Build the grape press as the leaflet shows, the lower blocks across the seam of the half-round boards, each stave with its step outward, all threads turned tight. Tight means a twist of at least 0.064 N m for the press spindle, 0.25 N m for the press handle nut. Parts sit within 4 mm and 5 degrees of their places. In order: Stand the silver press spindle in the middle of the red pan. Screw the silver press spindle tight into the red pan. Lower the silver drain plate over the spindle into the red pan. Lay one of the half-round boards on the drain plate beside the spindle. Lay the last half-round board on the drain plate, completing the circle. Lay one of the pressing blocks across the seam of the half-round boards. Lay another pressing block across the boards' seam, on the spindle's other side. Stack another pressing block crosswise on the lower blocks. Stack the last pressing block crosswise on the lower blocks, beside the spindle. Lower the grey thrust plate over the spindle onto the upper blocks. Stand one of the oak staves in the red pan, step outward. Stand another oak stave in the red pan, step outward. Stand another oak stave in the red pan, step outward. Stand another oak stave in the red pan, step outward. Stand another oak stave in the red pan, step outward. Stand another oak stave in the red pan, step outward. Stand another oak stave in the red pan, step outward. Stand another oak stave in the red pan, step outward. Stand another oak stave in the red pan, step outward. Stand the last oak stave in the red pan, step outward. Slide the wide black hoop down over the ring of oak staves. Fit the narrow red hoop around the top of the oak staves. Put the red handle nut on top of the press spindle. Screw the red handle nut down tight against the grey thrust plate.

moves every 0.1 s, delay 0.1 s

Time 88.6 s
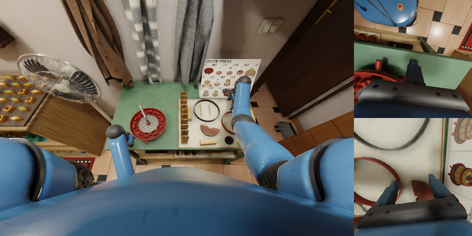C561 R608691383504600500500500600079e581625309 L430695305501600500400501502000e456654231 E500561

R461499462500506500500
R457499458500507500500
R455500457500507501500
R454501456500507501500
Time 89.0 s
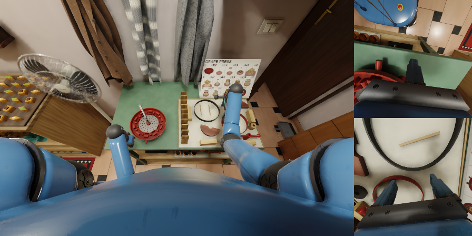C561 R590690366504600501510499600085e571641291 L430695305501600500400501502000e456654232 E500561

R454501457500508500500
R454502457500508500500
R456501458500507501500
R458500459499507501500
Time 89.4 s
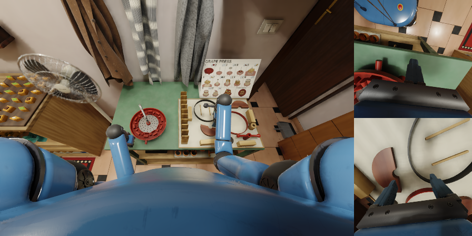C561 R570690347504600501521498598085e562651272 L430695305501600500400501502000e456654232 E500561

R466500468498505501500
R477502478498504501500
R488503488
hold
